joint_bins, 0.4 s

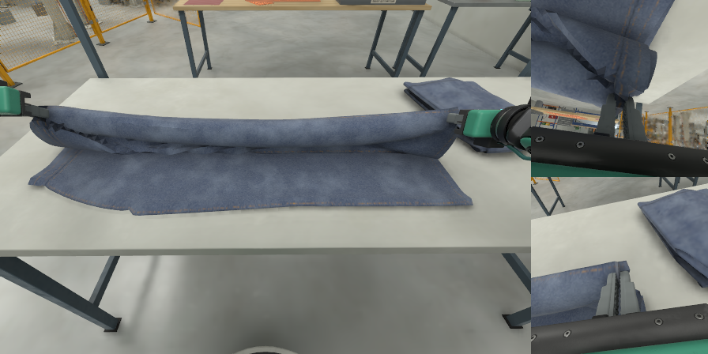R joints 124 85 -121 125 -135 47 59, 607 -430 942, 89 1 -46, 1 -100 0, 4. L joints 126 84 -117 107 75 -54 28, 628 526 942, 74 1 -68, -1 100 0, 10. Torso joints 448. Base. Head 0 46. Camera 134 0 1240, 69 0 -72, 0 -100 0

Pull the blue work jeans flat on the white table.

118 149 127 148 106 127 135 5 122 145 127 146 112 135 133 12 128 128 128 128 128 128
